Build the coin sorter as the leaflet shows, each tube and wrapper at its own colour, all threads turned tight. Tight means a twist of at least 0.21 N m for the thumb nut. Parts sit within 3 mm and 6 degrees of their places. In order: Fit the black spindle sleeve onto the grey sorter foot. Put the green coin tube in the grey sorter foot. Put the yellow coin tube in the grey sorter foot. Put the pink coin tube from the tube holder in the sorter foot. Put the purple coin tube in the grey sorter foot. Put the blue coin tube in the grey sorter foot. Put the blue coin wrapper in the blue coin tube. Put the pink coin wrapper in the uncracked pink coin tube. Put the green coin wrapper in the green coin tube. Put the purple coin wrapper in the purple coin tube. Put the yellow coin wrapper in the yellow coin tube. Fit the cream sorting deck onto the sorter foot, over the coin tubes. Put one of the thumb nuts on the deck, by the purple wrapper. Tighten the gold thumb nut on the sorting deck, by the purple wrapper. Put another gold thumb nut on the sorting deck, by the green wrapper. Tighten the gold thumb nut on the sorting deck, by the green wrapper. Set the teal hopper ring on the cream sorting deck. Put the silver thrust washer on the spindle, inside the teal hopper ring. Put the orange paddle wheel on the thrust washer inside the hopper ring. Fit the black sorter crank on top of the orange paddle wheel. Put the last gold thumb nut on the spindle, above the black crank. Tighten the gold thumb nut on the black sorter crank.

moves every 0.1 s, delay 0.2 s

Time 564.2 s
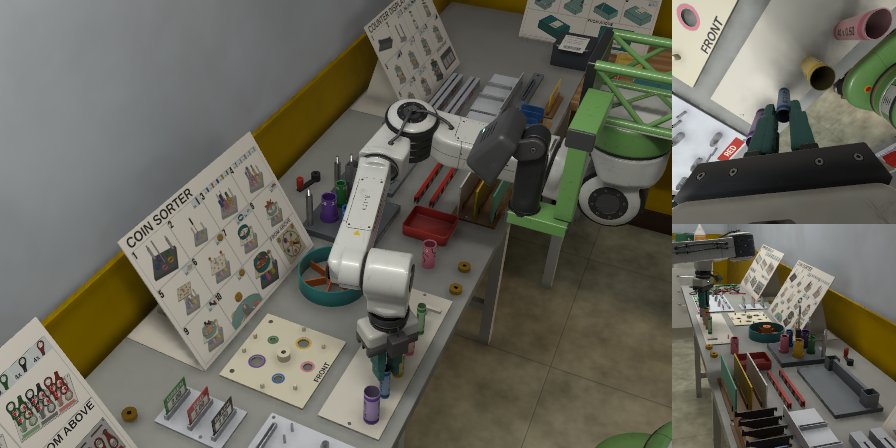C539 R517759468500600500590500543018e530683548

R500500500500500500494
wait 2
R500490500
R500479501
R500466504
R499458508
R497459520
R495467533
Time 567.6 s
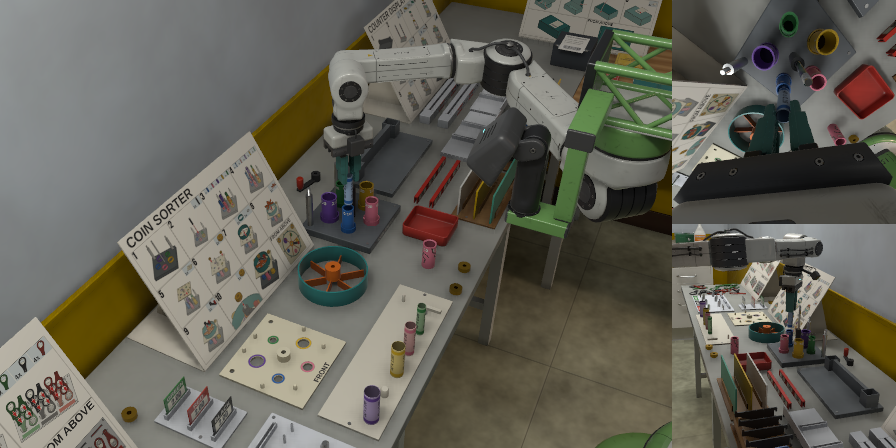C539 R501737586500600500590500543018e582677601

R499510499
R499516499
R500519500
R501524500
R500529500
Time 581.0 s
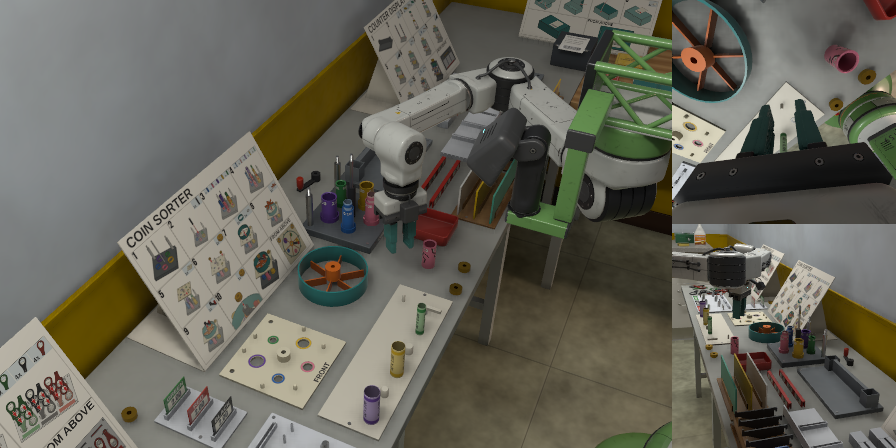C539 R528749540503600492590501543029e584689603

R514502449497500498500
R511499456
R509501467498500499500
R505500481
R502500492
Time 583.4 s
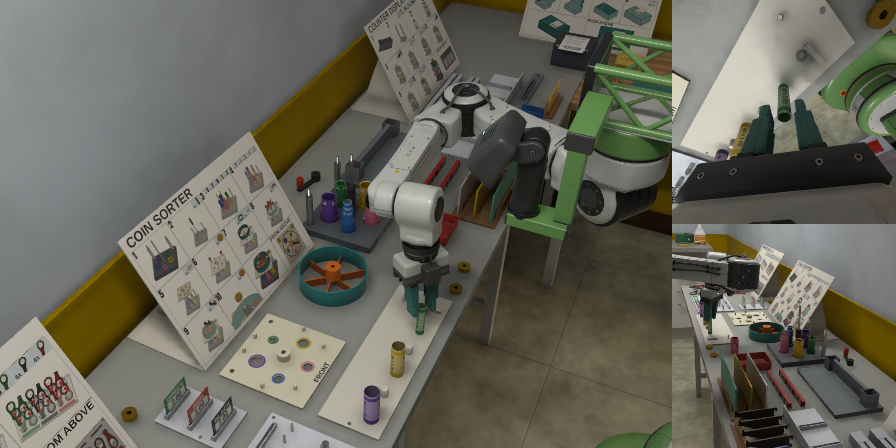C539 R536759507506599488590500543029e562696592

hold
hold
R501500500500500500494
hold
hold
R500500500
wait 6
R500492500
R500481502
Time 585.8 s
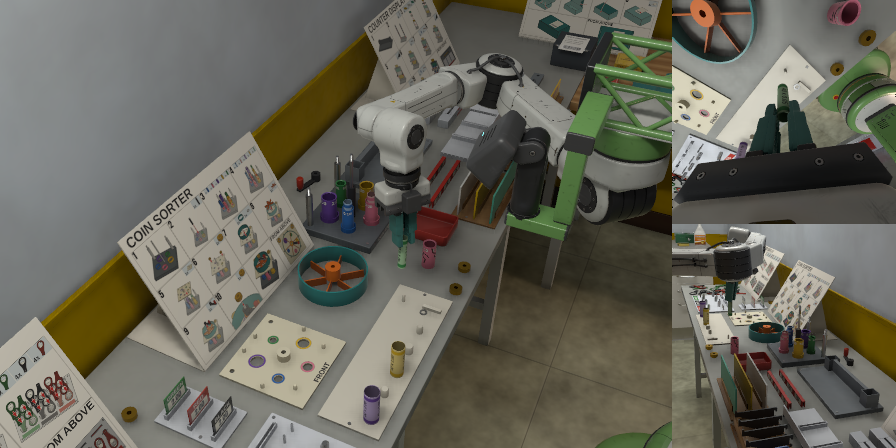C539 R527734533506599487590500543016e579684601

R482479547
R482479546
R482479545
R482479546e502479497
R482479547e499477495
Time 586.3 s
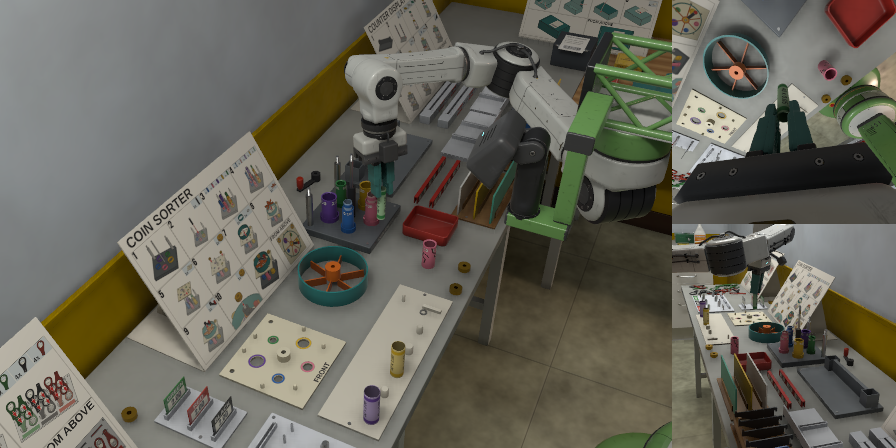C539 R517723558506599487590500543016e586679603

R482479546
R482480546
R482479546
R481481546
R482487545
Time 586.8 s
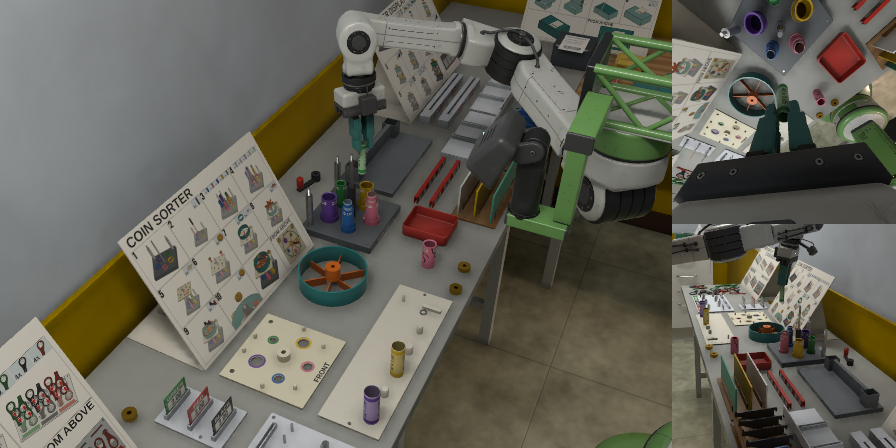C539 R508711583506599487590500543016e584670601

R484505540
R486523533
R490538523
R494545514
R496548508
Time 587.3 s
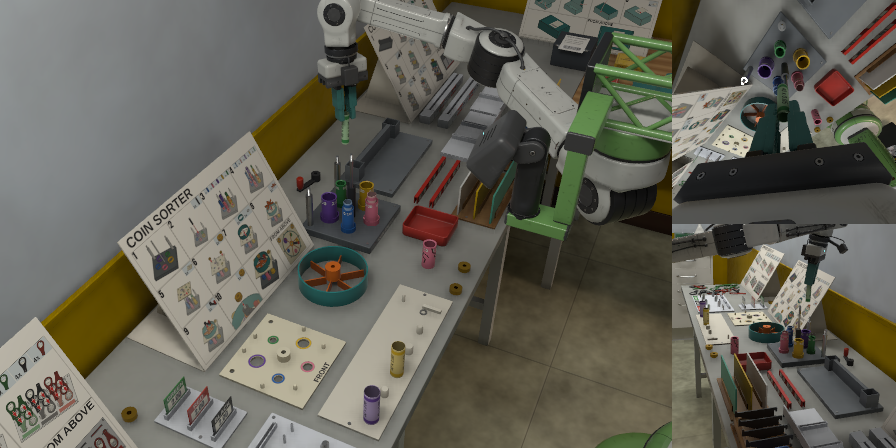C539 R499710606506599487590500543016e574670596

R498547504
R499537502
R500525500
R500512499
R500504500
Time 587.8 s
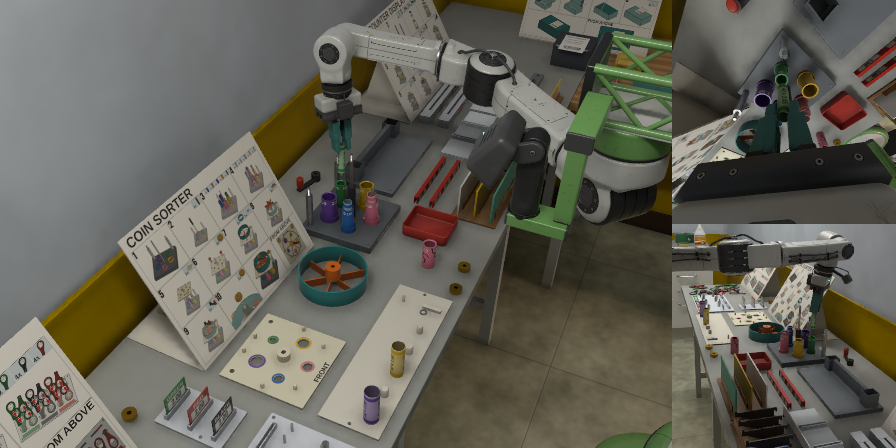C539 R497734610506599488590500543016e574682598

hold
hold
R500505499
R499510499500500499500
R500515500
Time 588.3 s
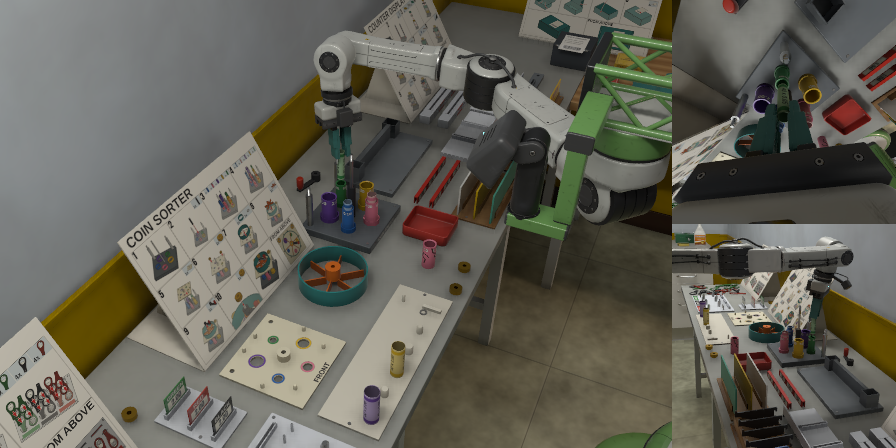C539 R497737610506599488590500543016e574684598

R500518500
R501525500
R500529500
R500526500
R500520500
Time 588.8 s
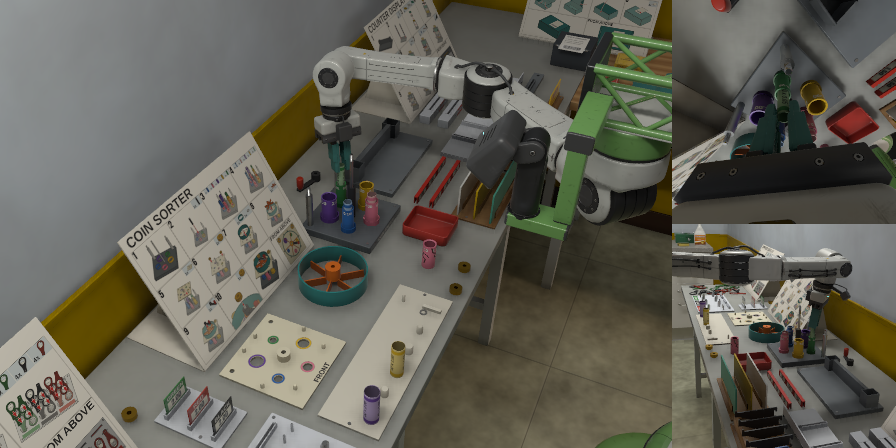C539 R497748610507599488590499543016e573689598

R500511500
R500503500
hold
hold
R500500500500500500511
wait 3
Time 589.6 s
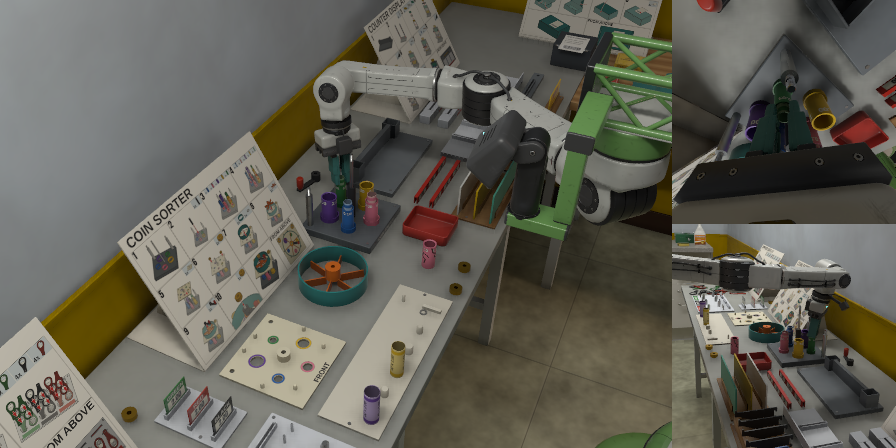C539 R497755610507599488590499543016e573693599

hold
hold
R500495500
R500486500
R501474500
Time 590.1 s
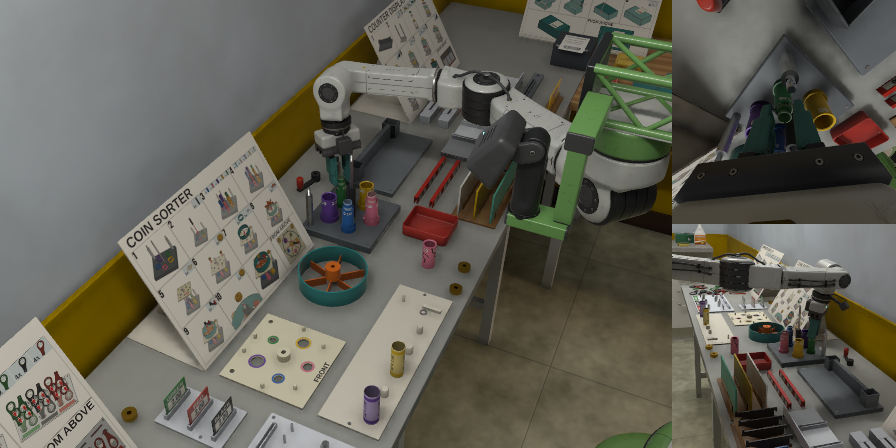C539 R497755610507599488590499543027e573693598

R501462500
R500454499
R500451498
R501454491
R502460480500501500500
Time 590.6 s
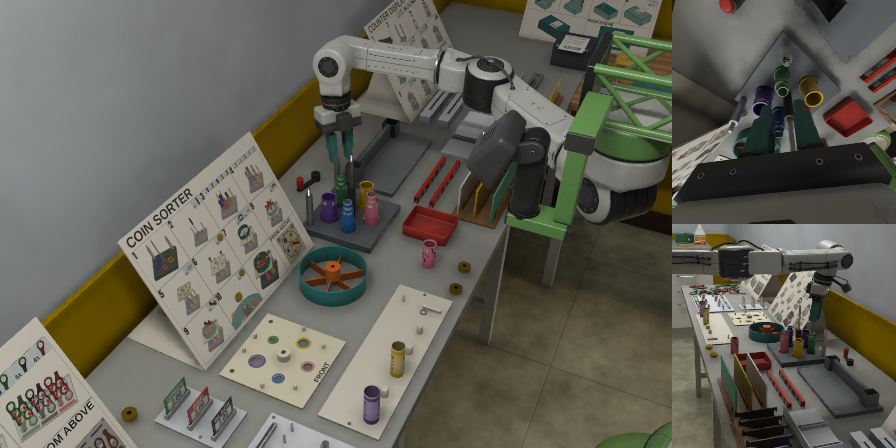C539 R497737610506599488590499543027e573685598

R503470468501502500503
R505482459501502500500
R505493452501502500500
R505501449501503500500
R505506447501503501500
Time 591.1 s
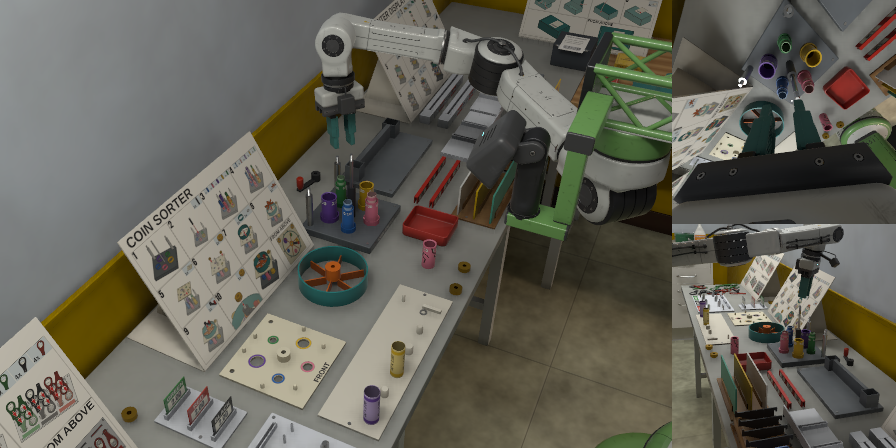C539 R498721595506599489591499541028e576675598

R505509447500502501500
R505511448500502501500
R504512448500503500500e491507497
R505512447501503500503
R504512447501502500500
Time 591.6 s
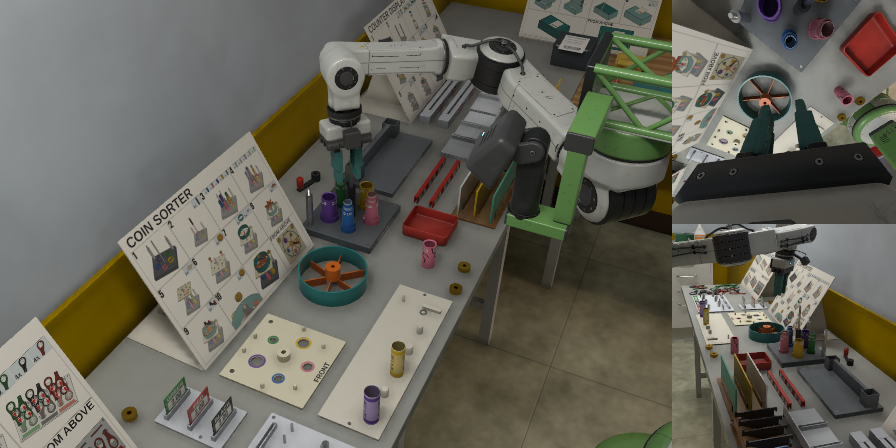C539 R501725567504600491593500536030e577675598

R505511448501502501504
R505511448501503501500
R505511448
R505511448500502500500
R505511448501503500500
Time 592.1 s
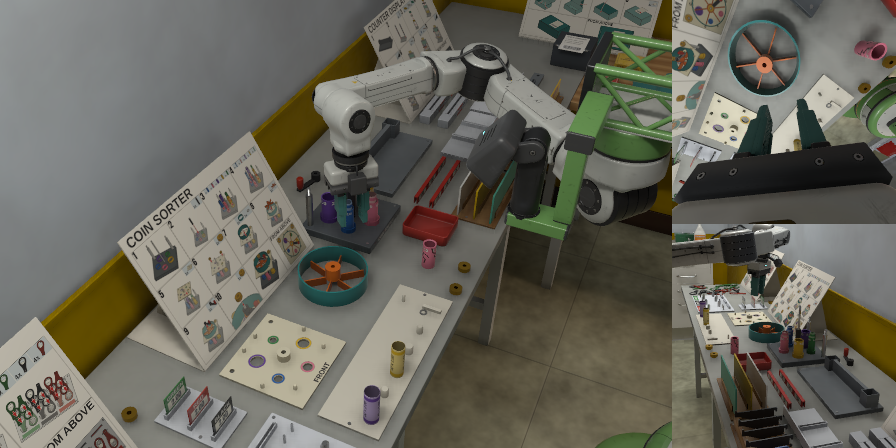C539 R503731538502600494595500531034e568676594

R505511448501503501500
R505511448501502501503e471504475
R505511448501502500500
R505512448501502500500
R505511448501503501500
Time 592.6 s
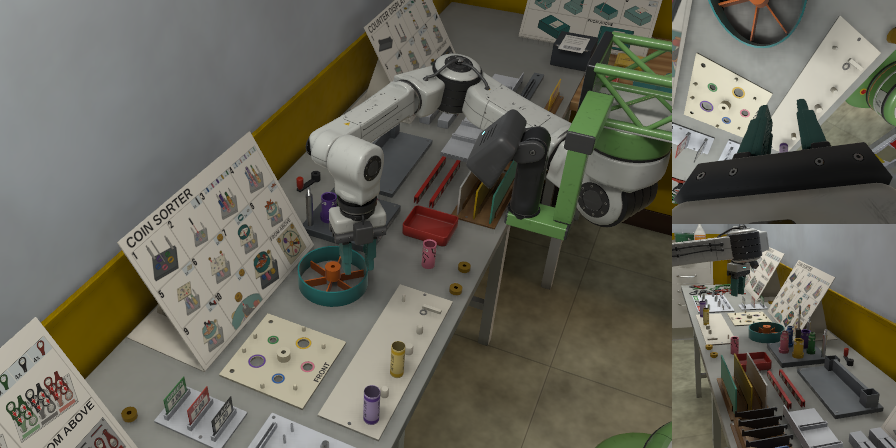C539 R506737510502600496596500527034e553676582

R505511448501503501500
R505511448501502500500
R505511450501502500500
R505510451501502501500
R504510452501502501503
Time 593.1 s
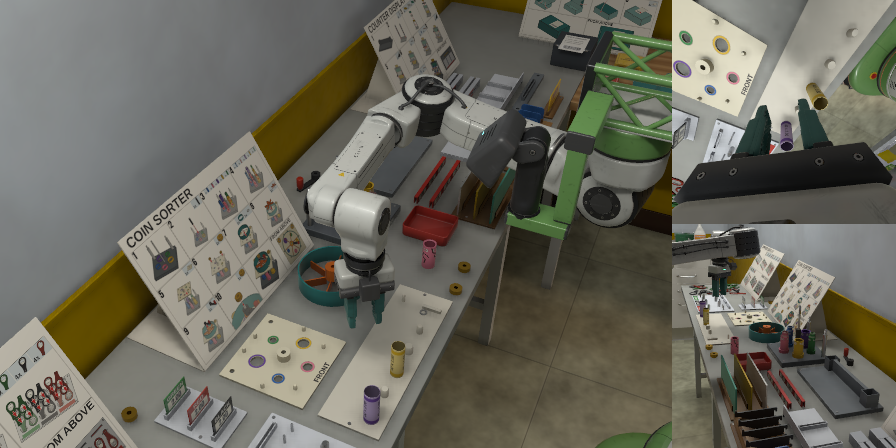C539 R508744482501600498597499523037e538677562

R505510454501502500500
R504509460500502500500
R503506470500502501500
R502503483
R501501493
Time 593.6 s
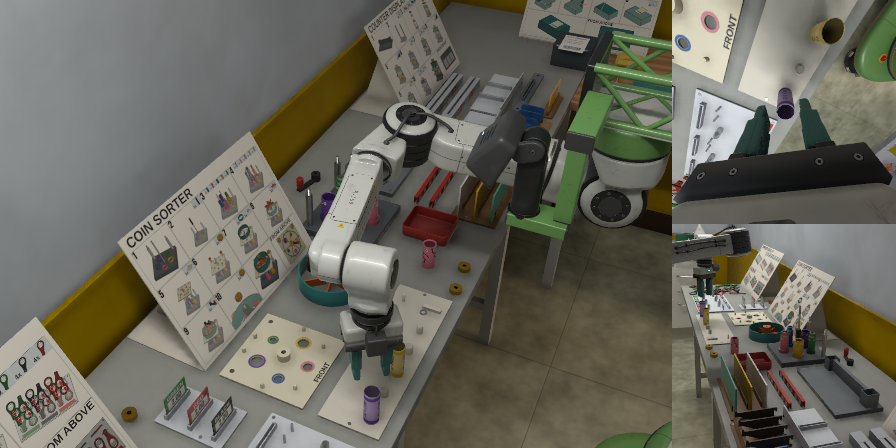C539 R510749458501600500598499519040e528680540

hold
hold
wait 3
R500504500
R501509500
R501515500
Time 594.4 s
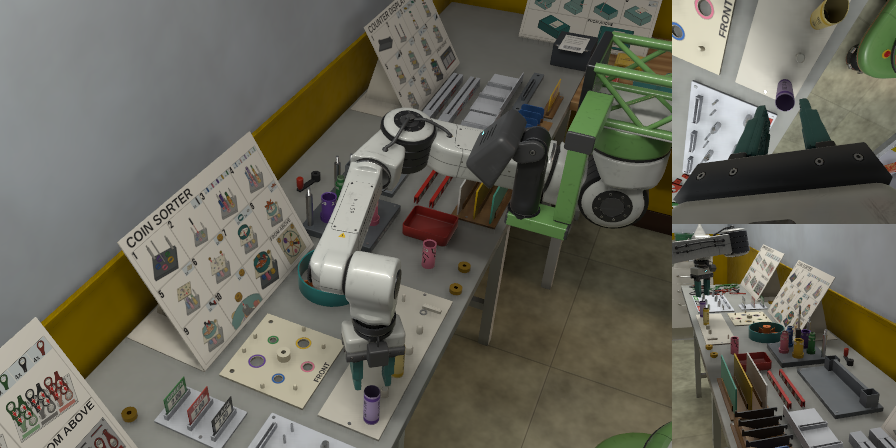C539 R511750455500600500598500518040e527680536

R501518500
R501517500
R501512500
R500505500
hold
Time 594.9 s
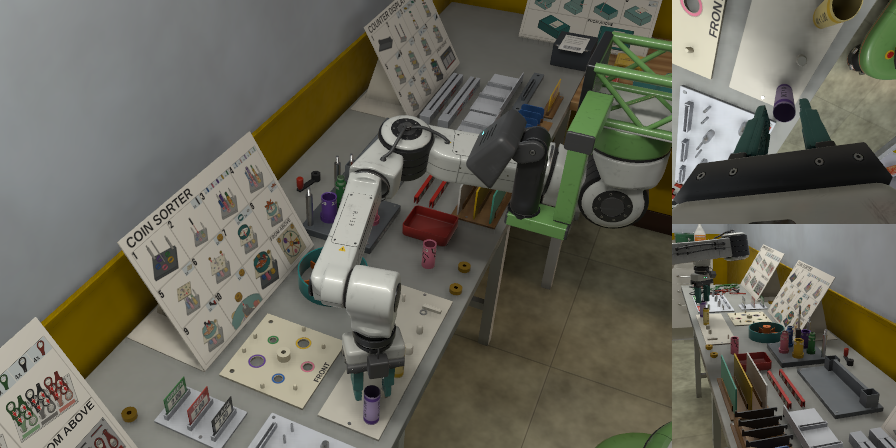C539 R511758456500600500598500518040e526684535

R500500500
R501500500500500500483
hold
R500500500
hold
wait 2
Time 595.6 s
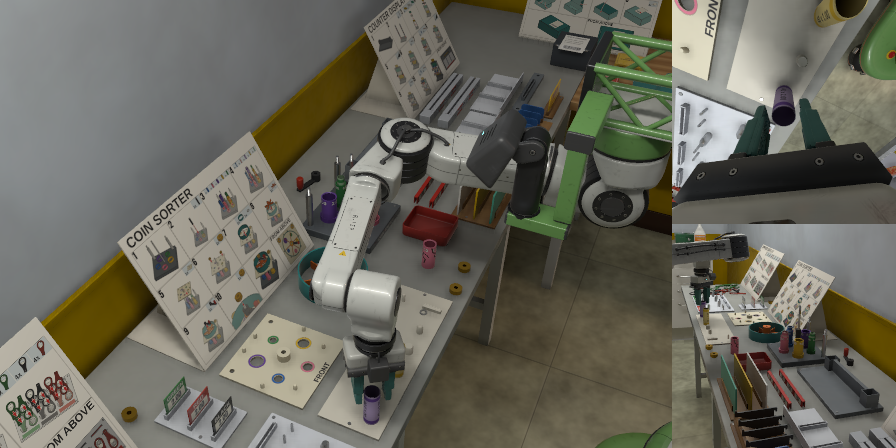C539 R511759455500600500598500518039e526685535

hold
hold
R500500500500500500494
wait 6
R500490500
R500479501
R500466503e503485506
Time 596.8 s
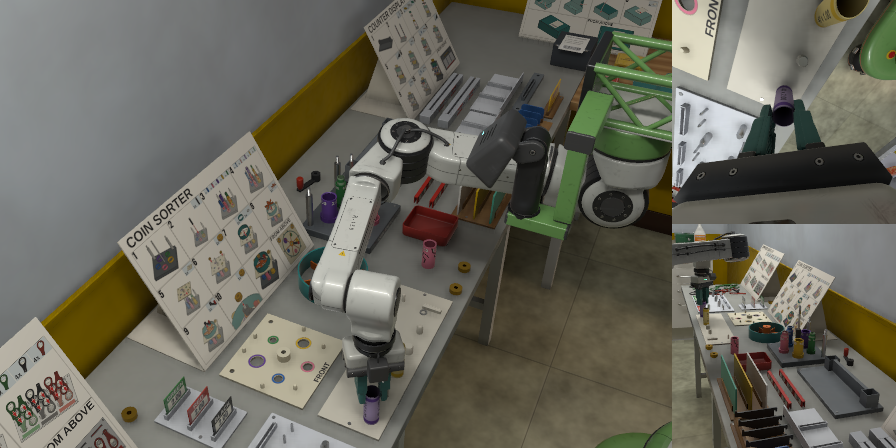C539 R511759455500600500598500518027e526685535

R499458508500502500500
R497459521500504500500
R495466534500506500500
R494477543500508499500
R493484547500509499500
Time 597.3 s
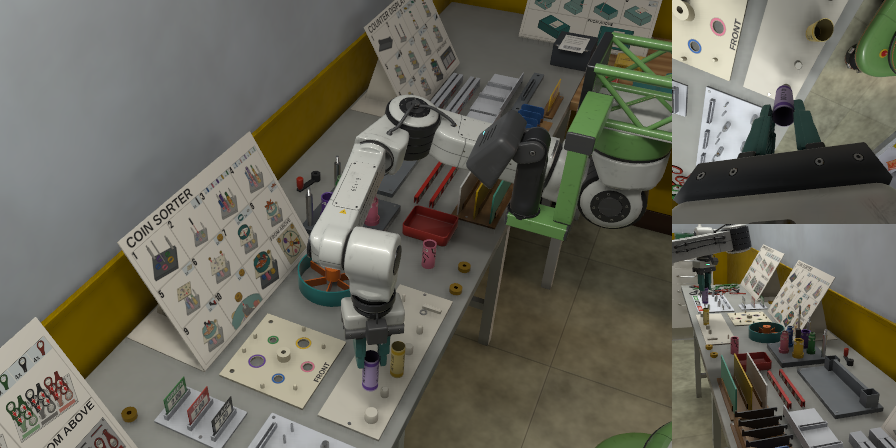C539 R510740462499600500599501514027e528676540

R492490551500510500500
R492493554501510500500
R492496555501510500500
R492498555500510500500
R492499555500510500500
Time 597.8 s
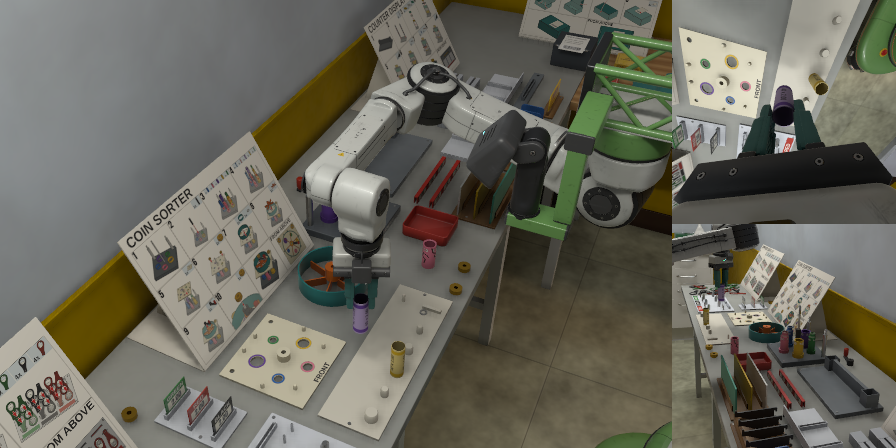C539 R506733489500600500600500497027e539671562

R492498555500510500500e526505533
R492498555501510500500e526504530
R492498556501511500500
R492498555500511500500
R491498555500510500500
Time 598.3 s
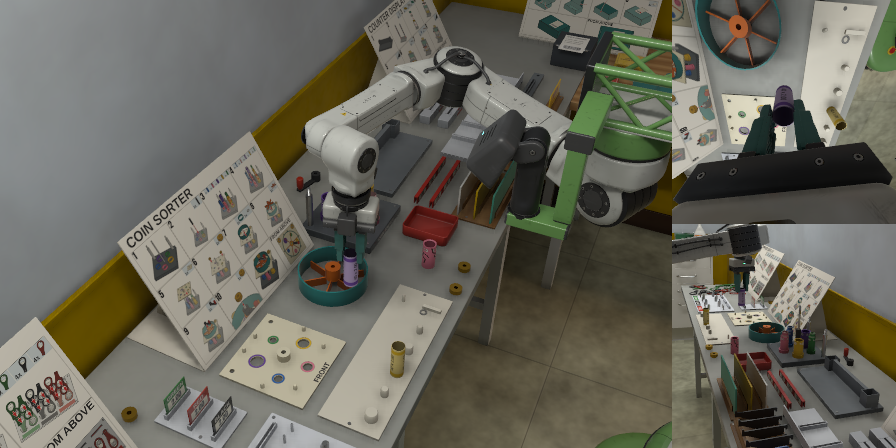C539 R502733519500600500597500478027e553672581

R491499555500510500500
R492499555500510500500
R492498555501511500500
R492498555501511500500
R492498555500510500500
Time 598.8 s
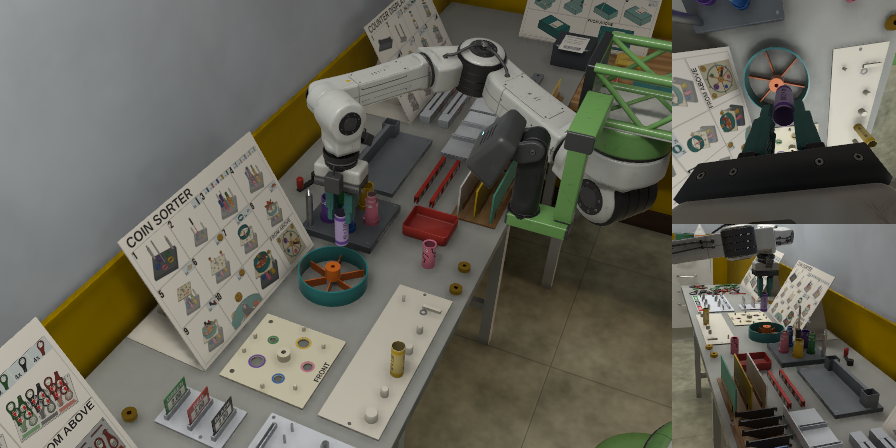C539 R497732549500600499591500459027e566672592

R492499555500510500500
R492500553501510500500
R492502551501509500500
R493505550501509500500
R493507546500509501500
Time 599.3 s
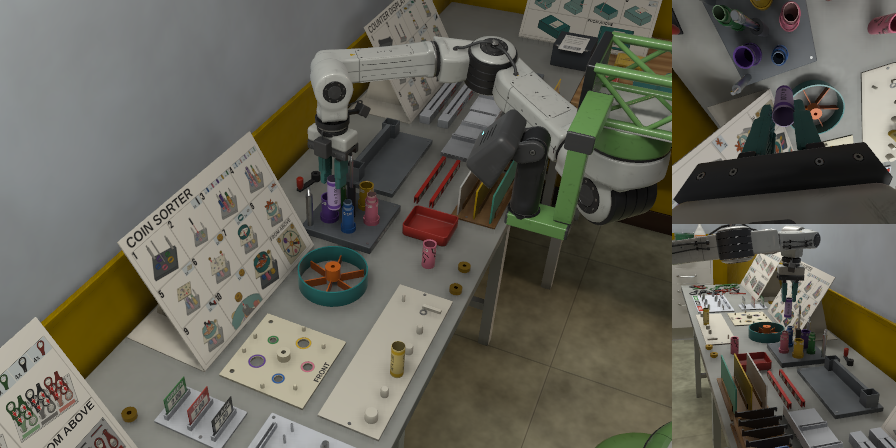C539 R493732578500600500582499443027e573673596

R495510534500507501500
R497512520501504500500
R499508509
hold
R500500500
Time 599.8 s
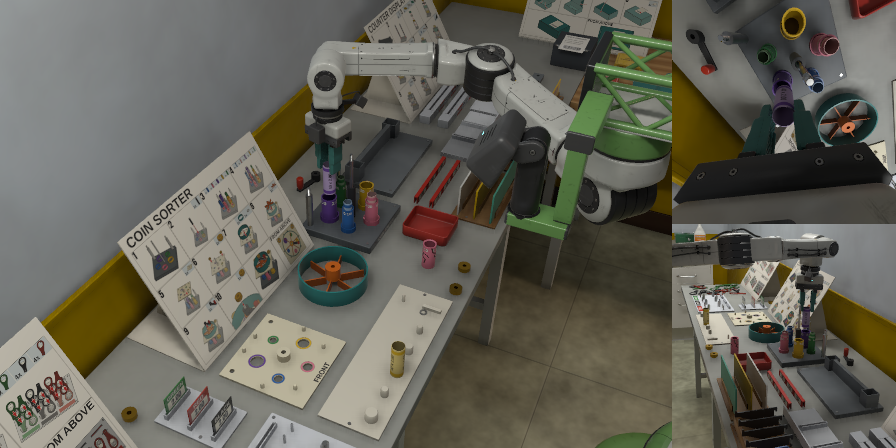C539 R490736596500600499575499433027e573678597

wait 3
R500499499
hold
hold
R500499500
hold
hold
R500505500
R500511500
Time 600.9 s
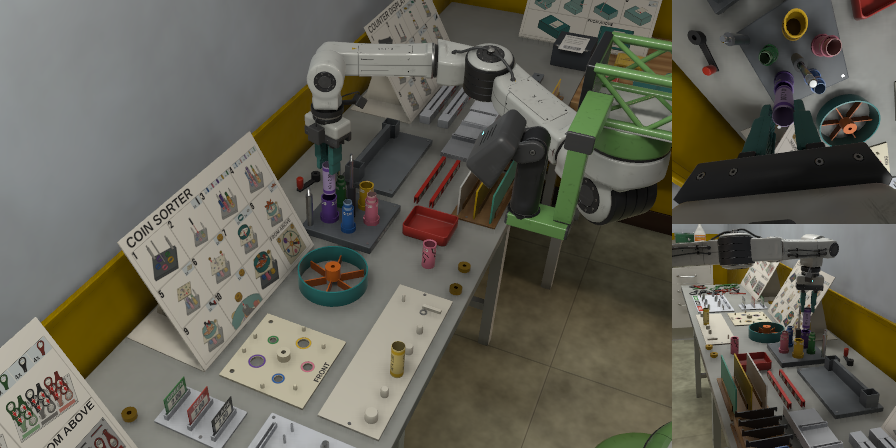C539 R490737596500600500575500433027e572678597

R500515500
R500518499
R500525499
R500530500
R500527500
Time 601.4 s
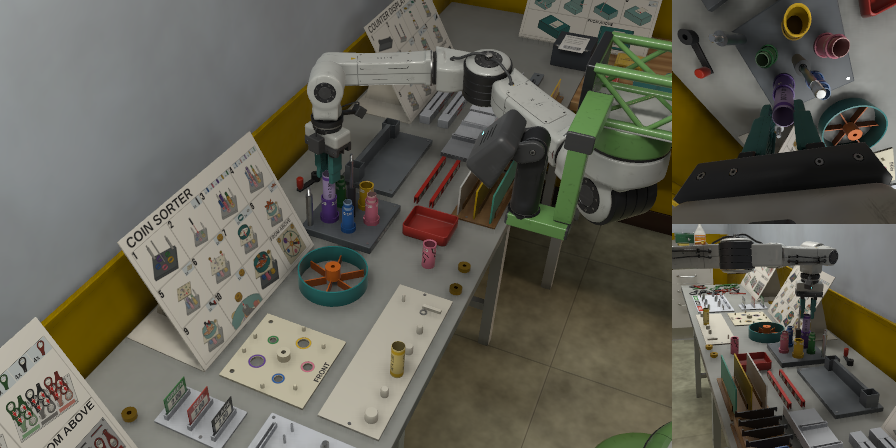C539 R490744596500600500574500433027e572681597

R500519500
R501510500
hold
hold
R500499500500500500512
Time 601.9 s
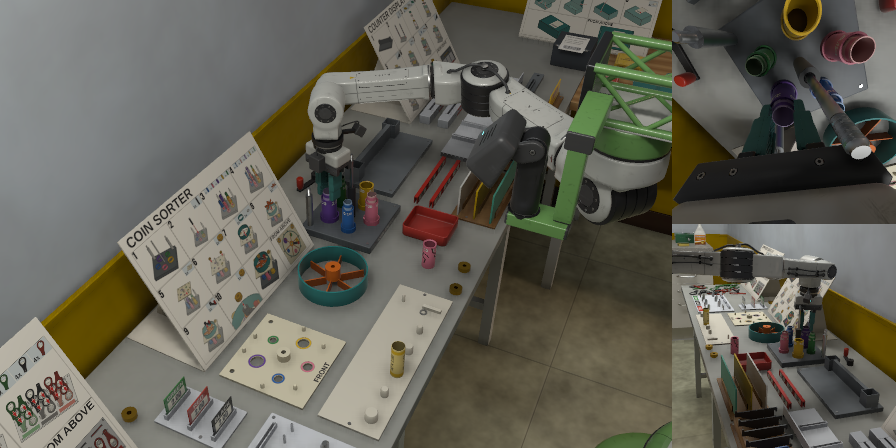C539 R490755596500600500575500433027e572687598

hold
hold
R500500500
R500499500
R501491498
R502483494500498500500
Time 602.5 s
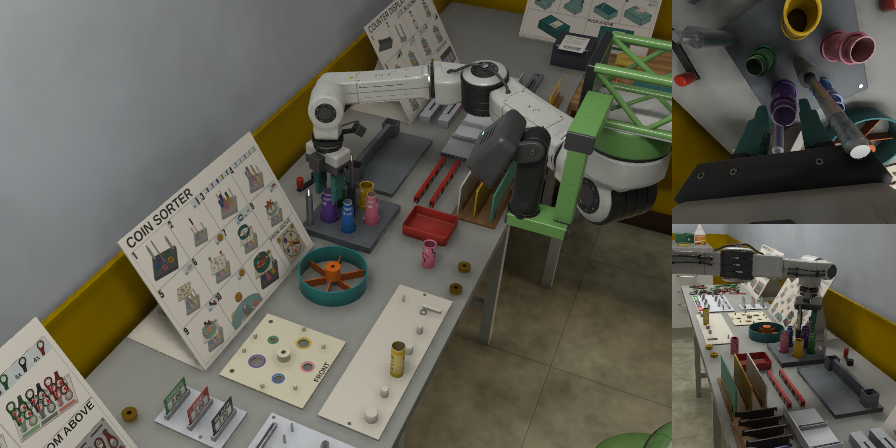C539 R490755596500600500575500433039e572687598

R506483479500494500500
R511488463500489500500
R514492453500486500500e507495503
R515497450500485500500
R516501448500485499500
